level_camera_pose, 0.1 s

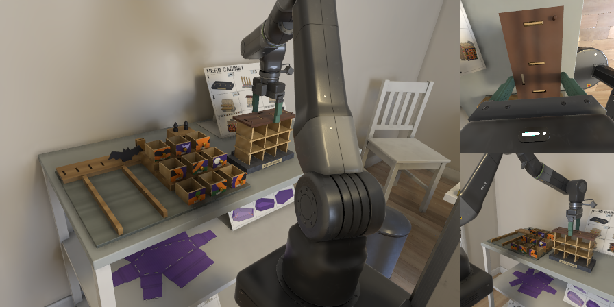R 149 368 1041, 3 100 3, 63 0 -78, 95. Base. Camera 547, 3 45 89, 100 -7 0
R537592510503600503563500422095 B500500500

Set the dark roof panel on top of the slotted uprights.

R537593510504600503563500422085
